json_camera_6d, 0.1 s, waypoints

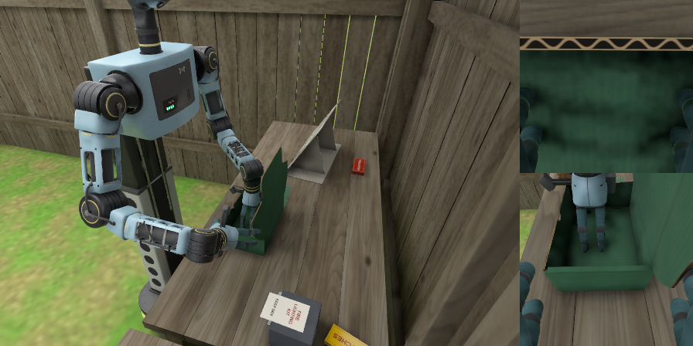R -75 181 906, 27 5 96, 94 18 -28, 112, tips 19 -66 131, 19 68 131, -19 66 131, -19 -66 131. L -27 171 1170, 1 83 56, 33 -53 78, 112, tips 19 66 131, 19 -67 130, -19 -67 131, -19 66 131. Base. Camera 808, -1 -83 -56
{"right": {"position": [-0.075, 0.181, 0.906], "rotation": [0.189, -0.982, -0.002, 0.943, 0.182, -0.279], "gripper": 0.112, "thumb": [0.019, -0.066, 0.131], "index": [0.019, 0.068, 0.131], "middle": [-0.019, 0.066, 0.131], "ring": [-0.019, -0.066, 0.131]}, "left": {"position": [-0.027, 0.171, 1.170], "rotation": [-0.945, -0.175, 0.277, 0.328, -0.530, 0.782], "gripper": 0.112, "thumb": [0.019, 0.066, 0.131], "index": [0.019, -0.067, 0.130], "middle": [-0.019, -0.067, 0.131], "ring": [-0.019, 0.066, 0.131]}, "base": [0.000, 0.000, 0.000]}

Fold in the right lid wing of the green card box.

{"right": {"position": [-0.105, 0.167, 0.929], "rotation": [0.177, -0.984, 0.003, 0.948, 0.170, -0.270], "gripper": 0.112, "thumb": [0.019, -0.066, 0.131], "index": [0.019, 0.066, 0.131], "middle": [-0.019, 0.066, 0.131], "ring": [-0.019, -0.066, 0.131]}, "left": {"position": [-0.027, 0.178, 1.176], "rotation": [-0.945, -0.179, 0.274, 0.328, -0.531, 0.782], "gripper": 0.103, "thumb": [0.019, 0.062, 0.132], "index": [0.019, -0.062, 0.132], "middle": [-0.019, -0.063, 0.132], "ring": [-0.019, 0.061, 0.133]}, "base": [0.000, 0.000, 0.000]}
